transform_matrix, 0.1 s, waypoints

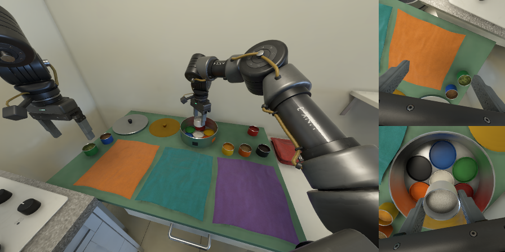R 660 -209 948, 0 0 -100, 95 30 0, 56. L 531 272 1061, 0 0 -100, 33 94 0, 110. Base. Head -14 37. Camera 134 -21 1333, 77 -20 -61, -25 -97 0
right matrix: -0.299 0.954 0.004 0.660 0.954 0.300 -0.003 -0.209 -0.004 0.003 -1.000 0.948; gripper: 0.056
left matrix: -0.942 0.335 -0.004 0.531 0.335 0.942 -0.004 0.272 0.002 -0.005 -1.000 1.061; gripper: 0.110
base: 0.000 0.000 0.000
head: -0.248 0.650

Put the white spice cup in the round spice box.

right matrix: -0.302 0.953 -0.001 0.660 0.953 0.302 -0.003 -0.211 -0.003 -0.002 -1.000 0.906; gripper: 0.052
left matrix: -0.942 0.335 -0.004 0.531 0.335 0.942 -0.003 0.272 0.003 -0.004 -1.000 1.060
head: -0.239 0.646
